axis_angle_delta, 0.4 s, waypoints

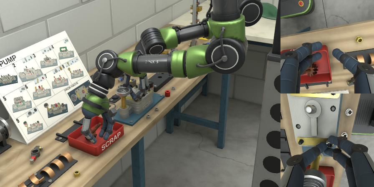R 419 52 883, 0 0 -100, -99 -14 0, 0, tips 0 -9 146, 12 10 148, -12 0 145. L 373 353 892, 0 0 -100, 27 96 0, 20, tips 0 19 145, 12 -18 147, -12 -18 147. Base. Camera -284 1150 1578, 47 -75 -47, -86 -51 -3

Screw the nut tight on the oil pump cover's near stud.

right position: -0.3 0.5 1.0; rotation: 0.00 0.02 -1.00 10.5; gripper: 2.1; thumb: 0.0 -1.3 -0.1; index: 0.0 1.0 -0.1; middle: 0.0 2.1 0.1
left position: 0.0 0.0 0.0; gripper: 2.0; thumb: 0.0 0.0 0.0; index: 0.0 0.0 0.0; middle: 0.0 0.0 0.0
base: 0.0 0.0 0.0
